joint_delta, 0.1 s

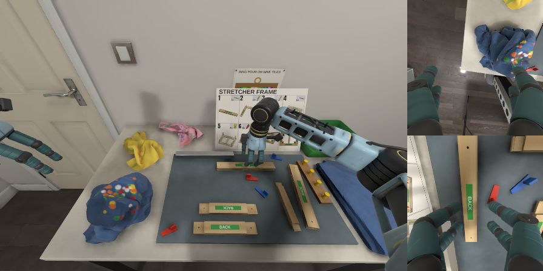R joints 72 52 -71 97 80 -95 -129, 496 -251 890, -1 1 -100, -99 14 1, 40, tips 19 -28 131, 19 28 131, -19 28 131, -19 -28 131. L joints 118 77 -91 107 -76 113 -58, 400 372 1082, 0 0 -100, 0 -100 0, 112, tips 19 66 131, 19 -66 131, -19 -66 131, -19 66 131. Torso joints 649. Base. Camera 137 -11 1357, 74 -11 -66, -14 -99 0

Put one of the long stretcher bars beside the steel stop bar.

R478490489477474534488501t500500500i500500500m500500500r500500500 L500501500500501500500500
